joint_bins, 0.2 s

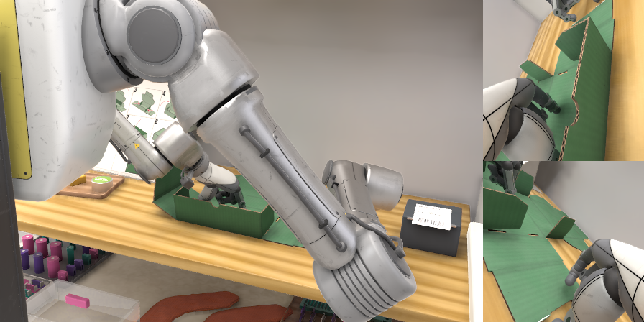R joints -7 42 2 106 57 -47 -19, 530 -467 15, 22 9 -97, 90 36 23, 30, tips 14 18 123, 17 83 124, 7 47 80, -11 43 71. L joints 80 8 -116 81 21 -38 76, 582 -194 13, 26 12 -96, -48 88 -2, 74, tips 9 11 133, 16 -112 134, 7 -47 80, -11 -43 71. Torso joints 829. Base. Camera -566 -444 540, 93 16 -31, 18 -98 3

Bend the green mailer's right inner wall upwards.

129 126 126 127 126 129 128 75 128 128 128 128 128 128 128 128 128 128 128 128 128 128 128 128 128 128 128 146 128 127 129 128 128 128 128 128 128 128 128 128 128 128 128 128
